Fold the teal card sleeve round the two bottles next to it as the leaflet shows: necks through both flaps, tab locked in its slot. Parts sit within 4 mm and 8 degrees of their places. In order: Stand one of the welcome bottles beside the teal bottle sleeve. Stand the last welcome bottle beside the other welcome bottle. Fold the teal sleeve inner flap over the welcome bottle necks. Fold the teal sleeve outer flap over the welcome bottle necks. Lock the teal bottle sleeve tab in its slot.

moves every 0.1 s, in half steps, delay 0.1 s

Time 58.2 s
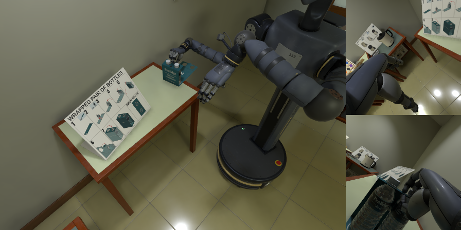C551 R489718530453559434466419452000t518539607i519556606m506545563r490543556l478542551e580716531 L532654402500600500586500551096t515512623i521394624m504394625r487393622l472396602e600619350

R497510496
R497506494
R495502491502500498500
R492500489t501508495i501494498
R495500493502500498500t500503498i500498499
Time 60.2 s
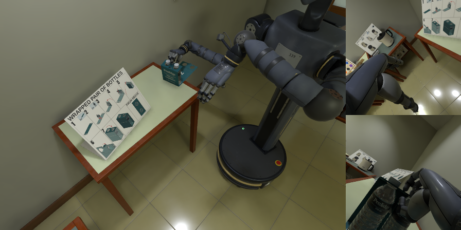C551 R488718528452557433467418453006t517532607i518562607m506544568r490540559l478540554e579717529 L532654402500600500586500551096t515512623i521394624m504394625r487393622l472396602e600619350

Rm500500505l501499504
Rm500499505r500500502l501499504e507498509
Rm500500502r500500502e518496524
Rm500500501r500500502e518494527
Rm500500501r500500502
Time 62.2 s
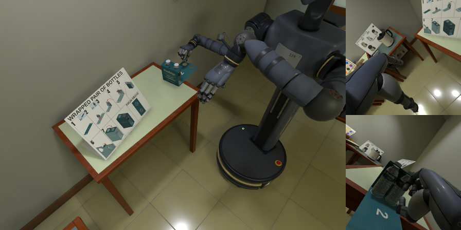C551 R510732558458570442459429443006t517531607i518562608m506543574r490540566l479539559e592710548 L532654402500600500586500551096t515512623i521394624m504394625r487393622l472396602e600619350

R547550566507500495500
R544546560505500495500
R539542553506500497500
R529532540506500497500
R518520527
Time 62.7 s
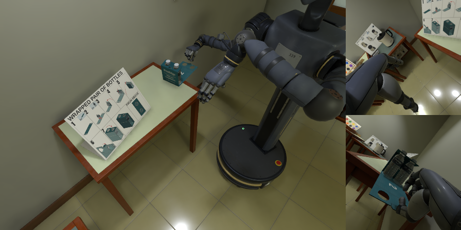C551 R520743572460573445457432441006t517531607i518562608m506543574r490540566l479539559e591703556 L532654402500600500586500551096t515512623i521394624m504394625r487393622l472396602e600619350

R510510513
hold
hold
R500500500
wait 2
R500516498504500497500
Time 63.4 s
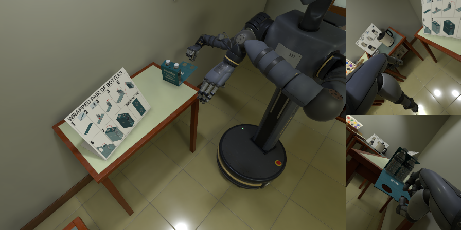C551 R521744574461574445457433440006t517531607i518562608m506543574r490540566l479539559e590702557 L532654402500600500586500551096t515512623i521394624m504394625r487393622l472396602e600619350

R499532496
R495536493
R492530489498500500500
R487518484
R484506478
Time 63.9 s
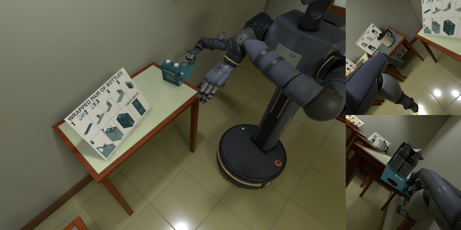C551 R520752572461575446456433440006t517531607i518562608m506543574r490540566l479539559e586702557 L532654402500600500586500551096t515512623i521394624m504394625r487393622l472396602e600619350

R484500474
R484496476500500502500i499501500
R492482487497500505500
R498466498495502507500
R500458500495502507500
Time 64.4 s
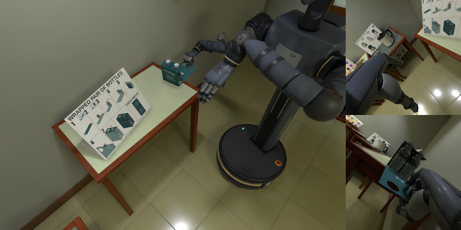C551 R516748567459573445458431441007t517531607i518563608m506543574r490540566l479539559e589705553 L531654402500600500586500551096t515512623i521394624m504394625r487393622l472396602e600619350

R500454498495502507500
R497452494493504507500
R497452492493504509500
R494450489493504509500t500500499e519510491
R490446487493504509500
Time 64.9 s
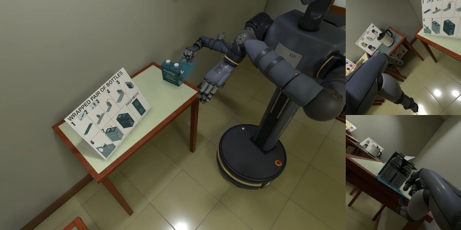C551 R515737565453567443461426445007t517531607i518563608m506544574r490540566l479539559e594708550 L532654402500600500586500551096t515512623i521394624m504394625r487393622l472396602e600619350

R489446483495504509500
R486446478495506509500
R482446473493506509500
R479446471494506511500
R479450469494506511500
